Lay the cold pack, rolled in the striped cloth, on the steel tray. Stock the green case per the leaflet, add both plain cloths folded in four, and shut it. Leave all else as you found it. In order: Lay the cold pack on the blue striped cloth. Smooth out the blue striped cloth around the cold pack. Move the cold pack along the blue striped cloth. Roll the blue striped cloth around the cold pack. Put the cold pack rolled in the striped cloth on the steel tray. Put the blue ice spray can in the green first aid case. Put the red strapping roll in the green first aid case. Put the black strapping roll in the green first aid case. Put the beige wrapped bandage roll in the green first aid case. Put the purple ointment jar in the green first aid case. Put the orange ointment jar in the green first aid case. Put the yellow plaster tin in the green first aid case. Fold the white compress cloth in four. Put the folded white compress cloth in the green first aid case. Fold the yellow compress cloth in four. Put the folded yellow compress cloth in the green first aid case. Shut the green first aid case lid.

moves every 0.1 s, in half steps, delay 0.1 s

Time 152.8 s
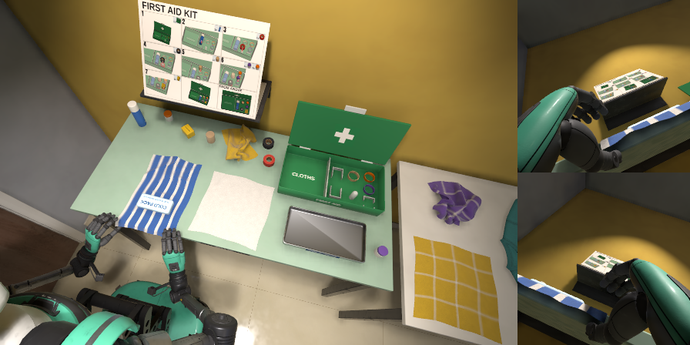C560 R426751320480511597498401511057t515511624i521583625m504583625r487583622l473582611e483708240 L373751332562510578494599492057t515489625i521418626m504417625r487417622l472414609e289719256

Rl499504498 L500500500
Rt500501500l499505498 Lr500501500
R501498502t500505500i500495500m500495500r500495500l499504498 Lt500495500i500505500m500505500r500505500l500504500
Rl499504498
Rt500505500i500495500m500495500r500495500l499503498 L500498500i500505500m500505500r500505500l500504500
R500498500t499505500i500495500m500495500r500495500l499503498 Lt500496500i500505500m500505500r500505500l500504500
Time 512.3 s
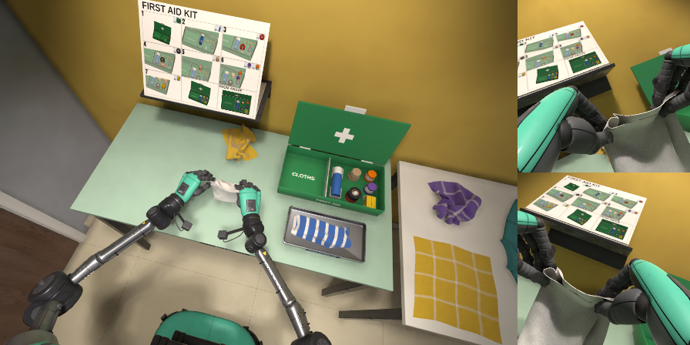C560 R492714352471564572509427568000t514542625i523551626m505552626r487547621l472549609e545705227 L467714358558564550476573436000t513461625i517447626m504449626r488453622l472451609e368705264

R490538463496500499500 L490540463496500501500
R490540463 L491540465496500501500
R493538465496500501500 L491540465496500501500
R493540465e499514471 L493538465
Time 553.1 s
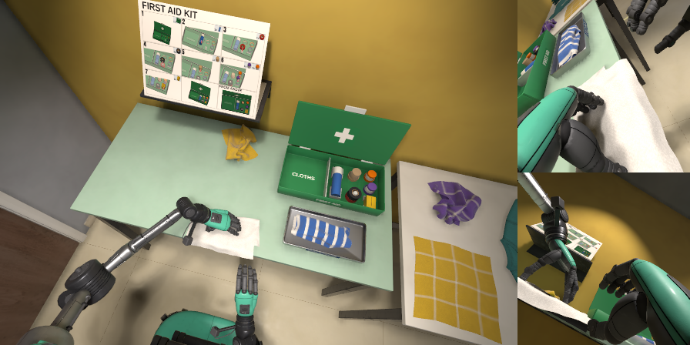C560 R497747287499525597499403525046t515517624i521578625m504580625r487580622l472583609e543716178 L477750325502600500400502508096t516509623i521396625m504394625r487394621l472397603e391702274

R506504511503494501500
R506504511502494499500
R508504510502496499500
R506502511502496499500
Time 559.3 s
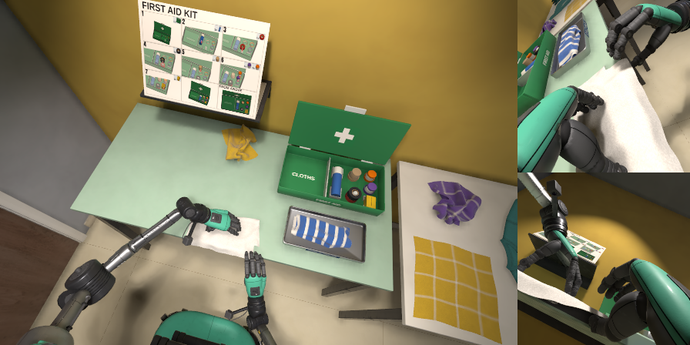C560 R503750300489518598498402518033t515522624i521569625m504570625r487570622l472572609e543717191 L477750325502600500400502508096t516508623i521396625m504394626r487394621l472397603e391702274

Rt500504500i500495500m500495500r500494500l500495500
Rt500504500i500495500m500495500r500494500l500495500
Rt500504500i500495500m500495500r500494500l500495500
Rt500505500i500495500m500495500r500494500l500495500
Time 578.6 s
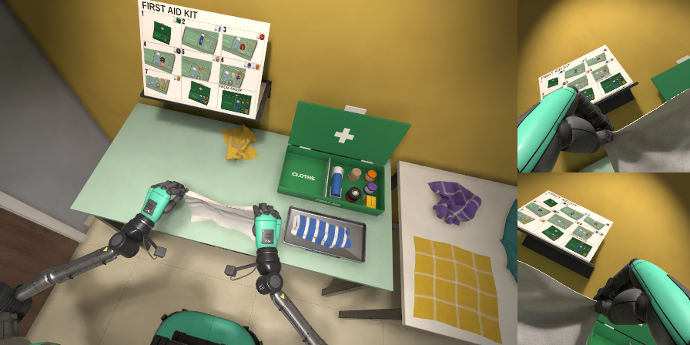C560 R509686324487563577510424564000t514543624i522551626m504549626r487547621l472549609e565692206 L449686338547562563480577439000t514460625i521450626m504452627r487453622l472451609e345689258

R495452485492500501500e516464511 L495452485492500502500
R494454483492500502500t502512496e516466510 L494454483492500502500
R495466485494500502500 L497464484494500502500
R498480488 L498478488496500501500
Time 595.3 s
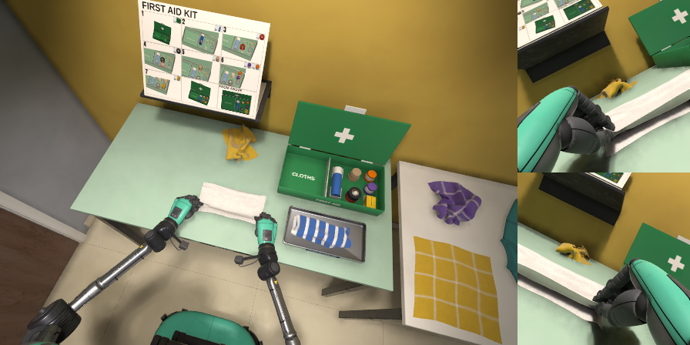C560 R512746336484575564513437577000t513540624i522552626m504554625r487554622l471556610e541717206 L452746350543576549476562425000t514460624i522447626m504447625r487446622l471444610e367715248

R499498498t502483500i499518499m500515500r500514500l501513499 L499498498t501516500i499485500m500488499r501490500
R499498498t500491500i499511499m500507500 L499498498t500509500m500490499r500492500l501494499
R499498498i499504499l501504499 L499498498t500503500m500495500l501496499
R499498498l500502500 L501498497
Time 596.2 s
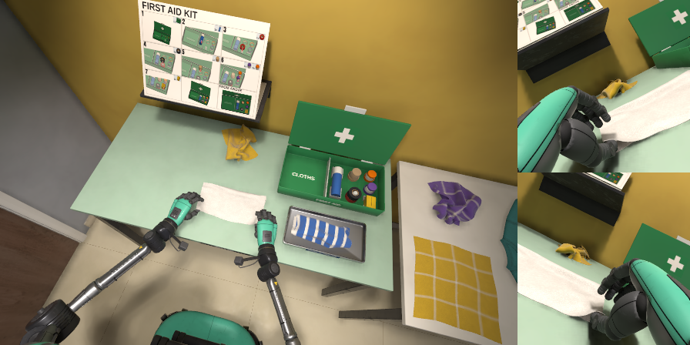C560 R512746336484575564513437577027t515526624i521568625m504568625r487568622l472570609e541716206 L452746350543576549476562425027t515475624i521433626m504432625r487432622l472430609e366715248

hold
R500500494498500501500 L498498492
R502498487 L493498485
R502496474 L486496477
R501492464 L480492471
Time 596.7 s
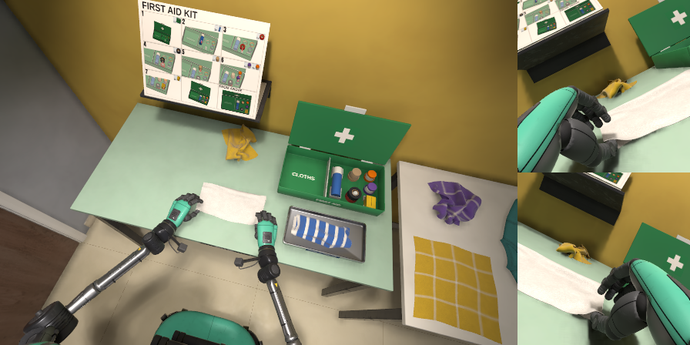C560 R512745333484576564513438577027t515526624i521568625m504568625r487568622l472570609e543716203 L451745347543576549476562425027t515475624i521433626m504432625r487432622l472430609e364715246

R498490463498500501500 L483490468
R498486467 L488486470498500501500
R496482474496500501500 L491480473496500501500e466480500
R494476477492500502500 L494476475494500500500e465474507
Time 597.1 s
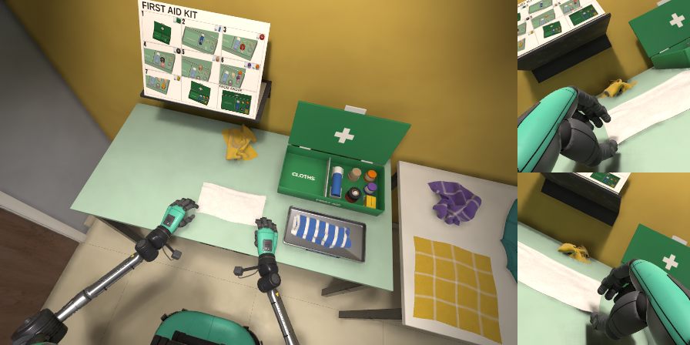C560 R512743326484576563514439578027t515526624i521568625m504568625r487568622l472570609e545715198 L448743341543576549476561425027t515475624i521433626m504432625r487432622l472430609e360715242

R495470478492500502500 L495468478492502501500e468472513
R496464480494500502500 L496464482492502502500e471470514
R496470487494500500500 L498470486494500502500e479476513
R498480492 L499480492
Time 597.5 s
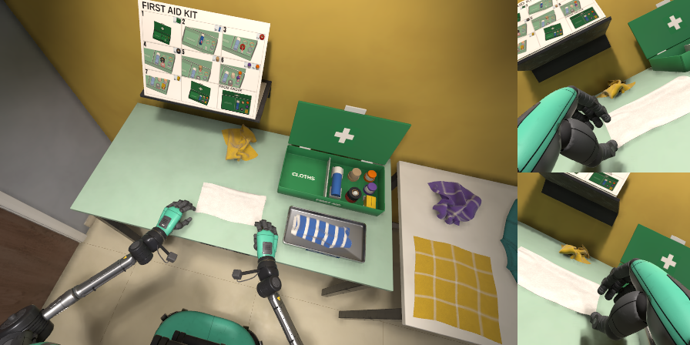C560 R511737322483579559515443581027t515526624i521568625m504568625r487568622l472570609e551711196 L447736337542579545475557422027t515475624i521433626m504432625r487432622l472430609e353709244

L499492496
R500496500
R500498500
hold
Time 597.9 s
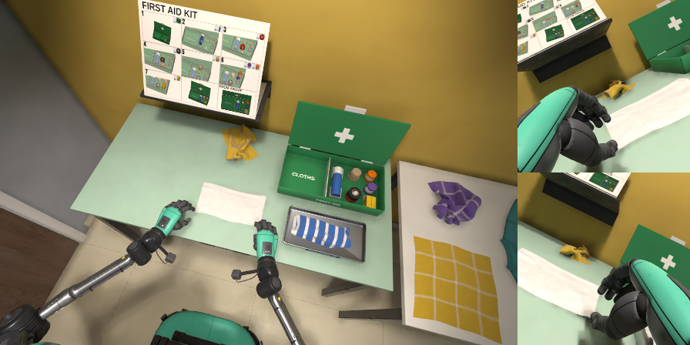C560 R510735321483580558515444581027t515526624i521568625m504568625r487568622l472570609e553709197 L446735336542579544475557421027t515475624i521433626m504432625r487432622l472430609e352707245

Rt500496500i500504500m500504500r500504500l500504500 L501498502t500502500i500497500m500497500r500498500l500497500
R499496496t500490500i500509500m500510500r500510500l500510500 L503494503499504503500t500508500i500492500m500492500r500492500l500492500
R497492490501500497500t500487500i500512500m500513500r501510500l500512500 L506490504498506507500t500513500i500486500m500487500r500487500l501490500
R495488478502502493500r500510499l500509500e506496485 L511484507496512512500t500516500i500483500m500485500r500485500l500484500
R491486471505502490500e504498480 L518480511492516515500t500518500i500482500m500483500r500483500l500483499
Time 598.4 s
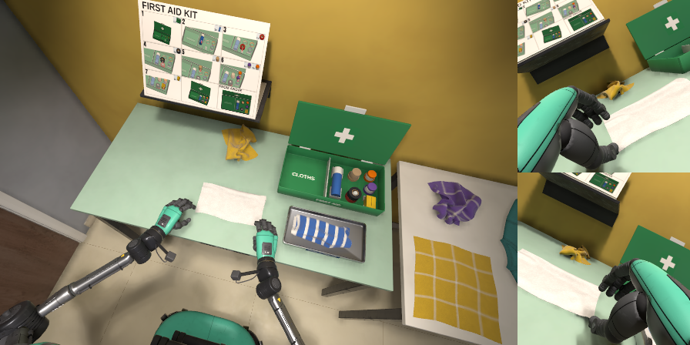C560 R510734320484579558514443581044t515518624i521576625m504577625r487576622l472579610e553709196 L447734337541581542472555422041t515481624i521425626m504425626r487424622l472423609e351705247

R487486468505502490500 L520478515494518519500t500518500i500483500m500482500r500483500l500484496
R487488468505504490500r500501500 L521482514494520519500t500518500i500483499m500482500r500481499l500487494
R487490468504504488500 L525484513494520519500t500514498i500487498m500485499r501489499l500489495
R484492470504502488500 L526488515494518519500r500492500
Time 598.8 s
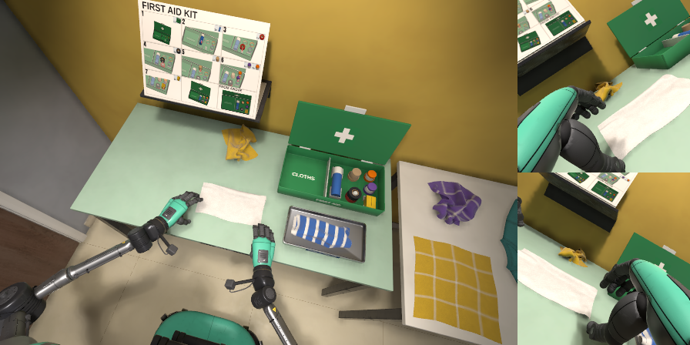C560 R508731314491578561512440579054t515512624i521581625m504581625r487582621l472584609e553709191 L451731339536587534456547424087t515504625i521402626m504403626r487402622l473405607e351696259

R484494471505502490500 L530490513494518519500r500495500
R484496471505502490500 L532492515491520518500m500499500r500497500
R484498471505502490500 L532492515492520520500
R484500471507504489500 L533494517494518519500
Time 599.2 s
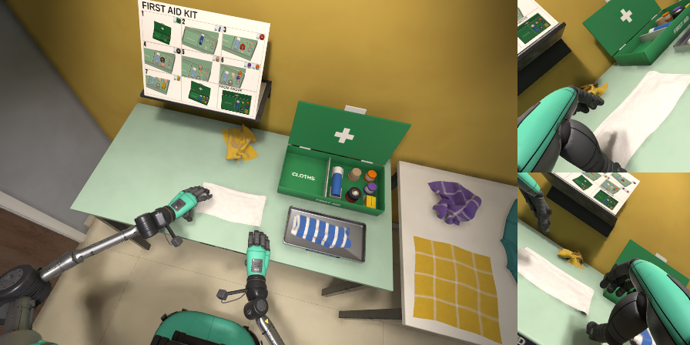C560 R505730307499576565507435576054t515512624i521581625m504581625r487582621l472584609e550711185 L457729342526594523438534430096t515512623i521396625m504394625r487393622l472396602e358687272

R484502470512504492500 L537498515493518517500
R482506470515504495500e470516461 L544502517492520513500
R480510471520506496500e461518458 L551506519492522513500
R477516470522506497500 L556512522492520513500
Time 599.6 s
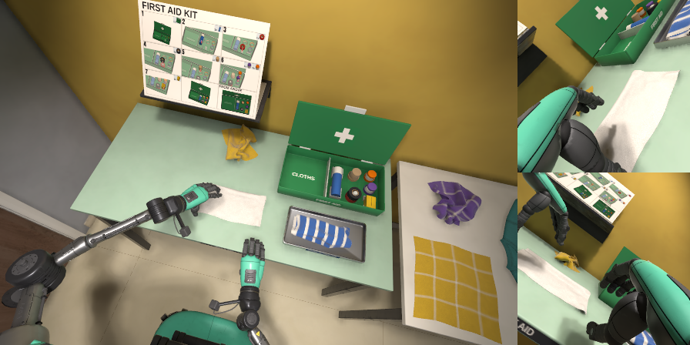C560 R501730301505570572506428569054t515512624i521581625m504581625r487582621l472584609e544715177 L466729346517597514425522438096t515512623i521396625m504394625r488393622l472396602e369684280

R475520470522506497500 L557516521493520511500
R476524472520506498500 L557522519494520513500
R475524475520506498500 L551522519494520513500
R474526479522504497500 L543524515492520513500
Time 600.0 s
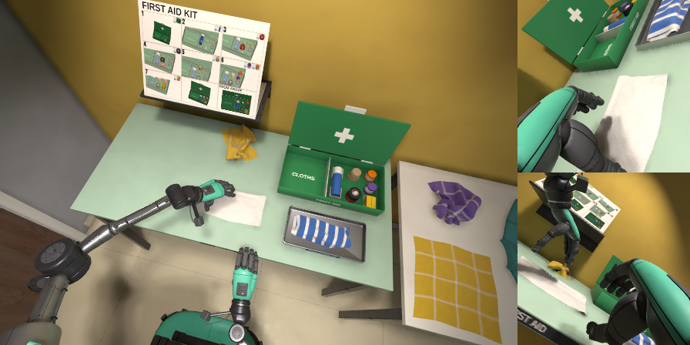C560 R496734295510558581507418557054t515512624i521581625m504582625r487582621l472584609e535718170 L477733350509599506414511450096t515512623i521396625m504394625r488393622l472396602e387682286

R477524487523500499500 L528524510493516511500
R480522492523494499500 L518522505496512508500
R484522495521488499500 L509522503
R484522495521484499500 L507524502501502502500
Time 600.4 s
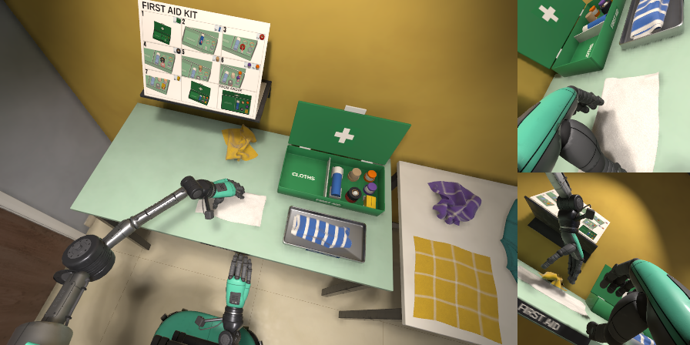C560 R492739292509543590505410543054t515512624i521581625m504582625r487582621l472584609e535719173 L483739351502600501409503459096t515512623i521396625m504394625r488393622l472396602e399682286

R484524497521482499500 L504526501
R487526498521482499500 L503526501500502500500
R487526500521482499500 L503528501
R486526502519482500500 L503528501
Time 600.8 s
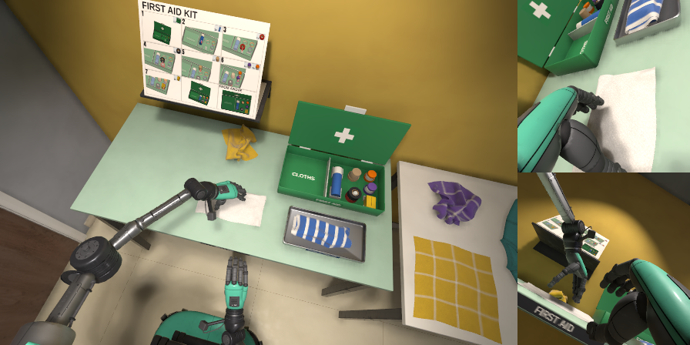C560 R488744292497528596500404528054t515512624i521581625m504582625r487582621l472584609e538719180 L484744352502600501408502460096t515512623i521396625m504394625r488393622l472396602e402684285

R489520504513486500500 L500522500499500503500
R494512502508492499500 L500512500
L500504500
hold
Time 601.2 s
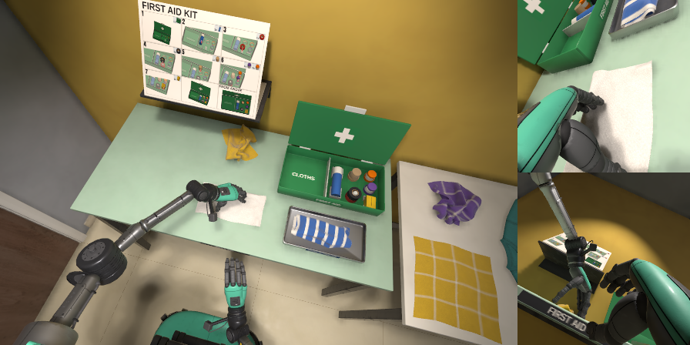C560 R486747292489520597498402520054t515512624i521581625m504582625r487582621l472584609e538719185 L484748352501600500408501461096t515512623i521396625m504394625r488393622l472396602e404685285

hold
R500500500 L500500500
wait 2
L500502500
L500506500
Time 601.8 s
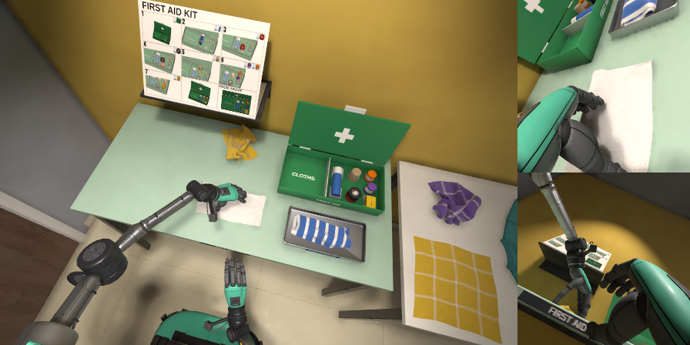C560 R486747292489520597498402519054t515512624i521581625m504582625r487582621l472584609e538720185 L484749352501600500408501461096t515512623i521396625m504394625r488393622l472396602e404685284

L500506500
L500506500
L502506499
L501506497
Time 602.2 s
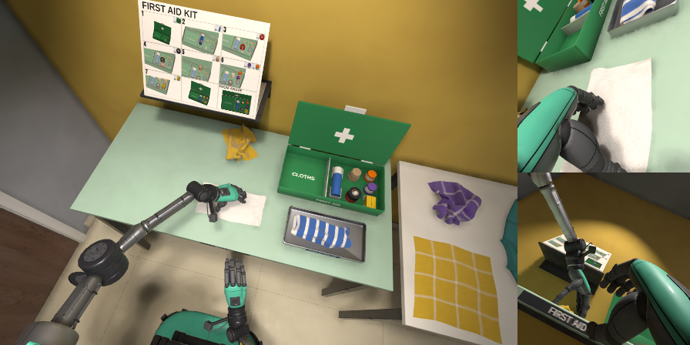C560 R486747292489520597498402520054t515512624i521581625m504582625r487582621l472584609e538720185 L484750352501600500408501461096t515512623i521396625m504394625r488393622l472396602e405685284

L499506498
L497508499
L500508500
hold
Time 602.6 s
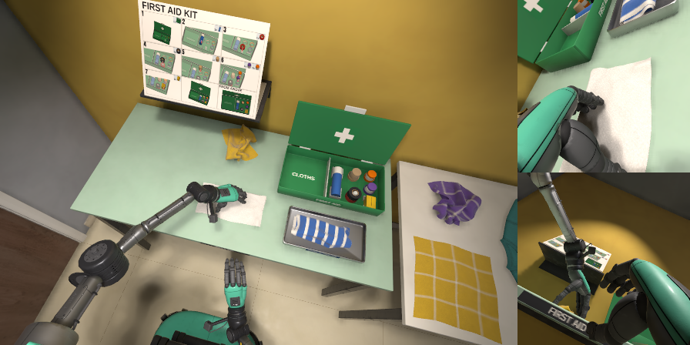C560 R486747292489520597498402519054t515512624i521581625m504582625r487582621l472584609e538719185 L484750352501600501408502460096t515512623i521396625m504394625r488393622l472396602e405686284

Lt501500500m501500501
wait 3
Lt501499500
Lt501498500
Lt501497500
Lt500496501
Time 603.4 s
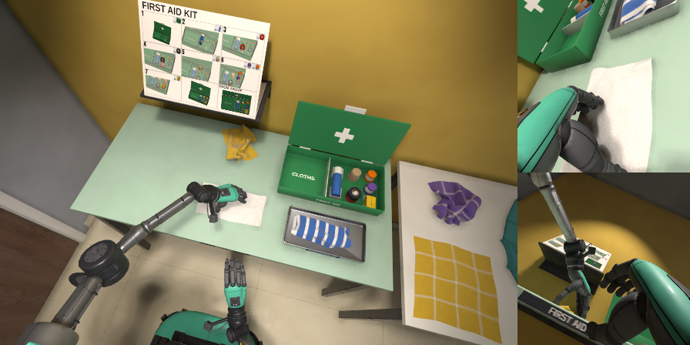C560 R486747292489520597498402519054t515512624i521581625m504582625r487582621l472584609e538720185 L484750352502600501408502460096t516511622i521396625m504394625r488393622l472396602e405686284

L499508498498496501500
L499508496498488501500
L499508496499480503500m499500500
L497508497499476503500
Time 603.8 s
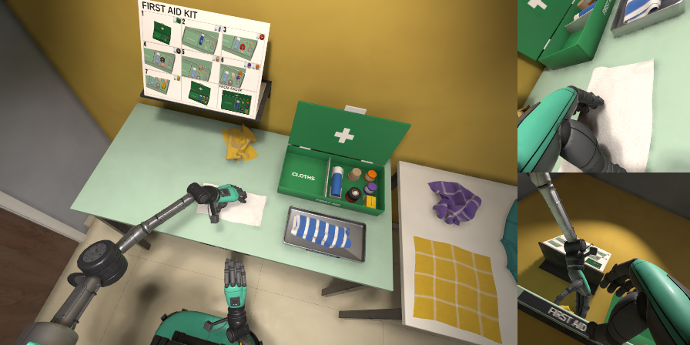C560 R486747292489520597498402519054t515512624i521581625m504582625r487582621l472584609e538720185 L484750352501600501412502453096t514510623i521396625m505393625r488393622l472396602e403686284

L497508499500474500500
L497508497500474500500t502499500
L497508497498474501500m499502500
L499508496498472501500
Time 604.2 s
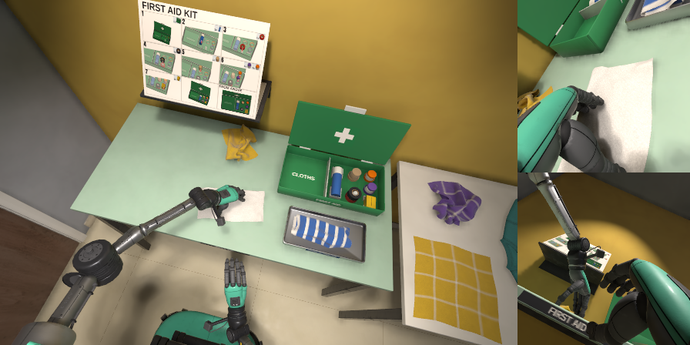C560 R486747292489520597498402519054t515512624i521581625m504582625r487582621l472584609e538720185 L484750351501600501421501438096t514509623i521396625m504392625r488393622l472396602e400686284

L499508496500472500500t503499500m500503501
L498508494500474500500
L498508494500474500500m500502501
L499510496498472501500
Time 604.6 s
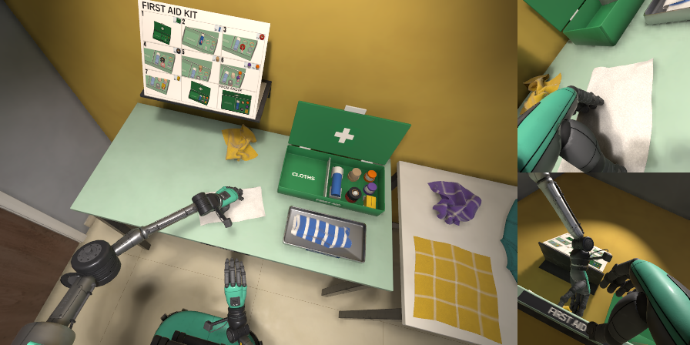C560 R486747292489520597498402519054t515512624i521581625m504582625r487582621l472584609e538719185 L484750350501600501435502424096t515509623i521396625m504393625r488393622l472396602e399687284

L499510496498472501500
L498510494500472500500
L498508492500474500500m499503501
L498508492498474501500
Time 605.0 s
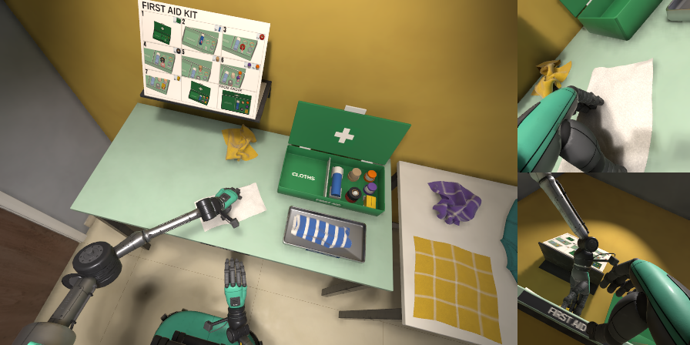C560 R486747292489520597498402519054t515512624i521581625m504582625r487582621l472584609e538720185 L484750349501600501451502413096t515509622i521396625m504393625r488393622l472396602e400688283

L500508494498472501500t503499501
L499510492499472503500
L498510492499472503500
L497508490498472501500t501499500
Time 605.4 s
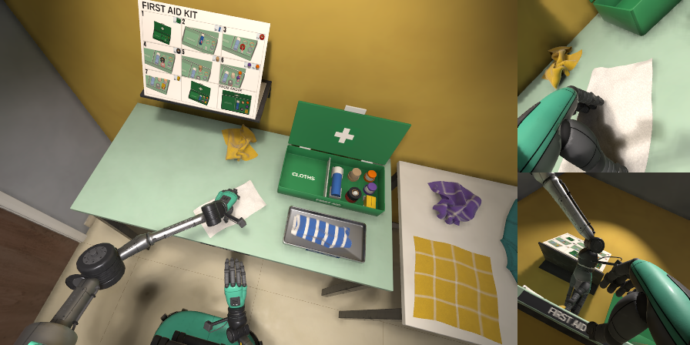C560 R486747292489520597498402519054t515512624i521581625m504582625r487582621l472584609e538719185 L485750348501600501468502405096t516509623i521396625m504393625r488393622l472396602e403689282

L497510490500474500500
L497510490500474500500
L497508490498472501500m500503500
L498508488499472503500
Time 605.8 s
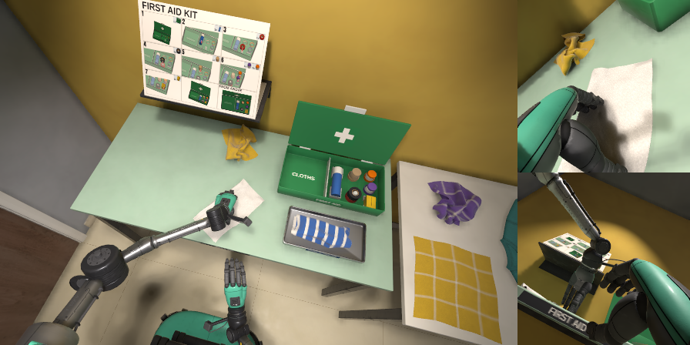C560 R486747292489520597498402519054t515512624i521581625m504582625r487582621l472584609e538719185 L484750347501600502484502401096t516508623i521396625m504394626r488393622l472396602e404690282

L498508488499472503500
L498508486498474501500
L498508486500474500500
L495508485500472500500
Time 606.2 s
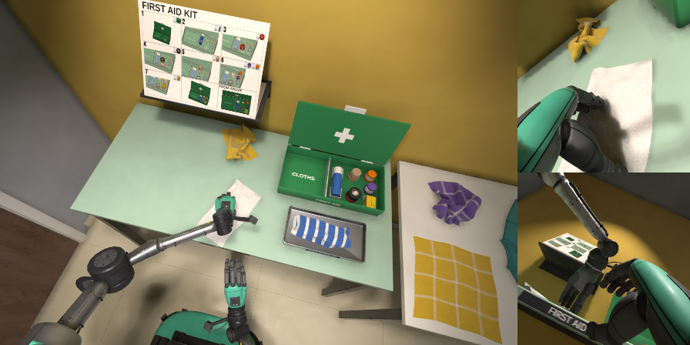C560 R486747292489520597498402519054t515512624i521581625m504582625r487582621l472584609e538720185 L484750344500600502506502400096t516508623i521396625m504394625r488393622l472396602e409692280

L496508482498472501500t501500500
L496508482498474501500
L496508480498474501500m499502501
L496508480498476501500
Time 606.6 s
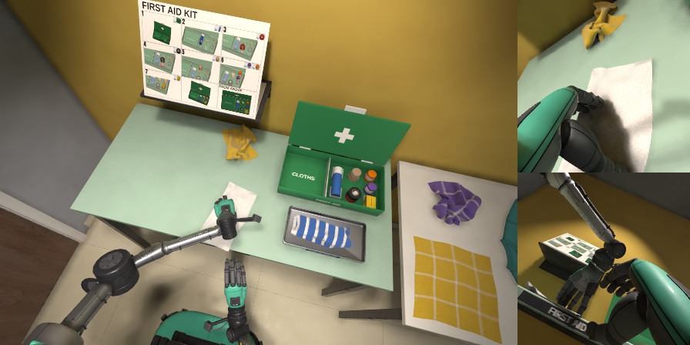C560 R486747292489520597498402519054t515512624i521581625m504582625r487582621l472584609e538720185 L484750340500600501524501403096t516508623i521396625m504393625r488393622l472396602e412693279

L495508485498482501500t500500501
L497508490498490501500
hold
Lm500503501
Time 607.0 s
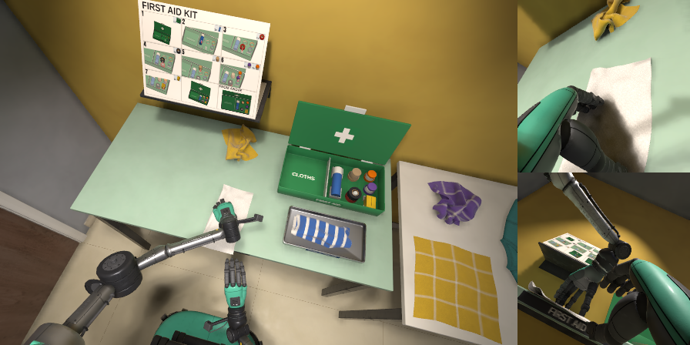C560 R486747292489520597498402519054t515512624i521581625m504582625r487582621l472584609e538719185 L483750339500600502532501405096t516508623i521396625m504393625r488393622l472396602e414693278

Lt499500499
L497510499500498500500
Lm500504501
hold
L497508499498500501500
